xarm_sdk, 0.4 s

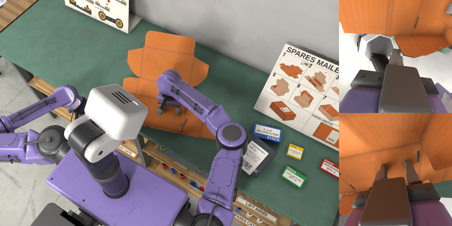R 482 114 15, 0 0 -100, 29 -96 0, 50. L 283 306 29, 17 -54 -82, 24 -79 57, 0. Base. Camera -56 -247 1131, 41 28 -87, 52 -85 -3
right.set_servo_cartesian([482.3, 114.0, 14.8, -180.0, -0.3, 16.9])
right.set_gripper_position(451)
left.set_servo_cartesian([283.4, 306.0, 29.3, 145.3, -0.2, 17.0])
left.set_gripper_position(0)
base.move(0.0, 0.0, 0.0)

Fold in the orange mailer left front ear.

right.set_servo_cartesian([482.4, 114.1, 4.8, -179.9, 0.0, 16.9])
left.set_servo_cartesian([286.5, 307.2, 28.0, 145.3, -0.1, 17.0])
left.set_gripper_position(1)
base.move(0.1, 0.0, 0.0)
